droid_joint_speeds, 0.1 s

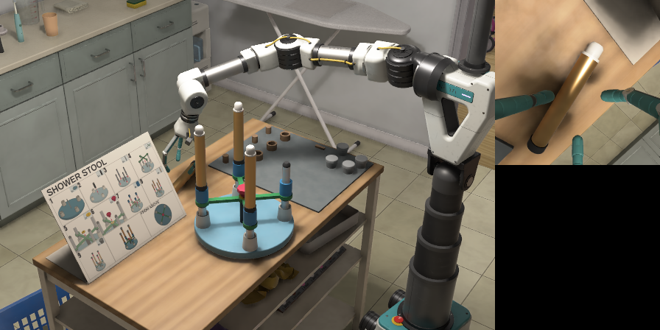R joints 72 77 -85 54 -96 67 -135, 501 -741 78, 10 -21 -97, 42 -88 24, 70, tips 0 -41 199, 36 21 199, -36 21 199. Torso joints 418. Base. Camera 1709 920 1383, -57 -62 -54, -74 68 0

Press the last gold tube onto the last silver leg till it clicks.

[0.00, 0.00, 0.00, 0.00, 0.00, 0.00, 0.00, 0.60, 0.000, 0.000, 0.000, 0.000, 0.000, 0.000, 0.000, 0.000, 0.000, 0.000, 0.000, 0.000, 0.00]
